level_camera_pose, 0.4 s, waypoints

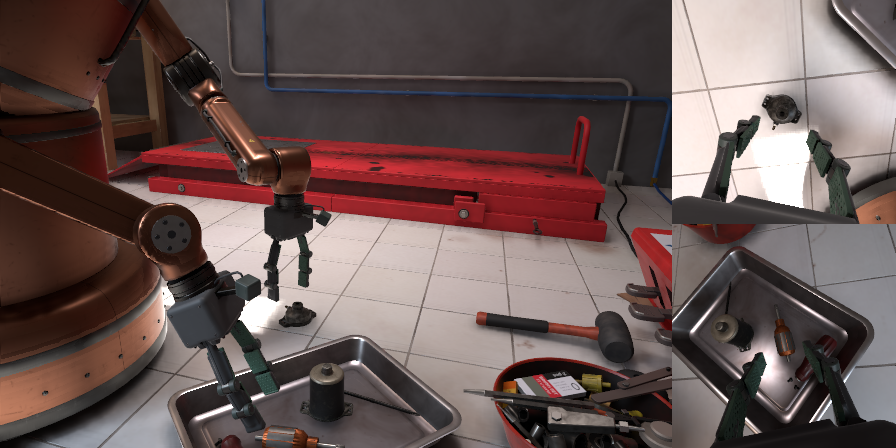R -104 442 554, 42 91 -6, -14 0 -99, 66. L -99 452 940, -2 100 -1, -62 -2 -78, 82. Camera 535, 0 31 95, 100 -1 0
R474611388542591494486500401066 L475613485498600499438498422082

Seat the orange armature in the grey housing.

R475612388542591494486500401066 L475613485500600500437500422082
